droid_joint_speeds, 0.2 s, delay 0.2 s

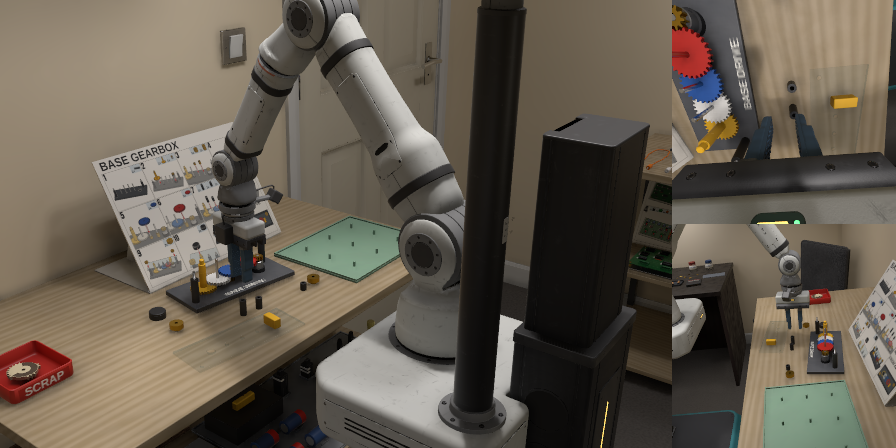R joints 5 34 114 -1 32 94, 541 -41 845, 0 -1 -100, -99 15 0, 27. Torso joints 480. Base. Camera -466 941 1511, 57 -73 -37, -79 -61 0

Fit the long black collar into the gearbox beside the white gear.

[0.00, 0.04, -0.01, 0.00, -0.03, 0.01, 0.76, 0.000, 0.000, 0.000, 0.00]
